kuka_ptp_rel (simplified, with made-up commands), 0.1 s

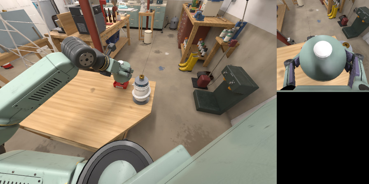R joints -64 95 59 131 78 65 -18, 638 -148 248, 41 -59 -70, -83 -56 0, 98. Torso joints 580. Base. Camera 226 -36 547, 59 -30 -75, -45 -89 0

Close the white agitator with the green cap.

PTP_REL {A1 2.68, A2 1.65, A3 -0.42, A4 0.04, A5 -0.10, A6 -0.72, A7 -1.96}
GRIP(89.1)
